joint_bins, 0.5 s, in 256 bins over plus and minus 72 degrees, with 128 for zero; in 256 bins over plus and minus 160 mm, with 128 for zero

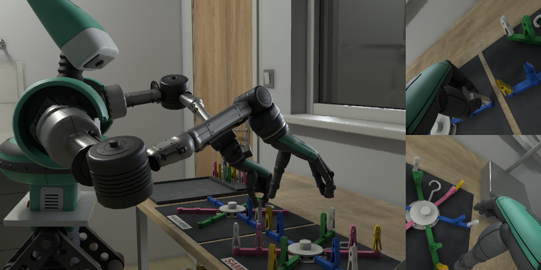R joints 63 66 -47 111 -120 78 -141, 524 -285 187, 0 0 -100, 100 0 0, 96, tips 15 -12 123, 21 106 124, 4 106 125, -13 107 122, -28 104 102. L joints 105 20 -113 100 58 -77 106, 517 20 81, 2 2 -100, -95 -30 -3, 0, tips 15 -37 124, 16 -57 125, 7 -45 63, -10 -43 56, -22 -42 51. Torso joints 302. Base. Camera 187 -1243 441, 14 98 -13, 99 -14 -2

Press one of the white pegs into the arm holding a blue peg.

128 128 128 127 128 128 128 255 128 128 128 128 128 128 128 128 128 128 128 128 128 128 128 125 127 127 127 126 129 129 1 128 128 128 128 128 128 128 128 128 128 128 128 128 128 128 128 128 128 128
